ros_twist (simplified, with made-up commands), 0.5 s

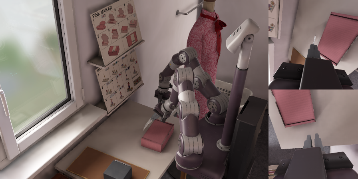R 459 -271 885, -1 17 -98, 100 10 1, 13. L 414 -88 940, 61 -1 -79, -78 -20 -60, 0. Base. Camera -304 1244 2151, 45 -70 -55, -84 -54 0

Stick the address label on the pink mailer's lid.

right_twist: {linear: {x: 0.000, y: -0.001, z: 0.000}, angular: {x: 0.00, y: 0.00, z: 0.00}}
right_gripper: {position: 0.013}
left_twist: {linear: {x: -0.018, y: -0.088, z: -0.007}, angular: {x: -0.04, y: 0.05, z: -0.33}}
left_gripper: {position: 0.000}
cmd_vel: {linear: {x: 0.000, y: 0.000}, angular: {z: 0.000}}
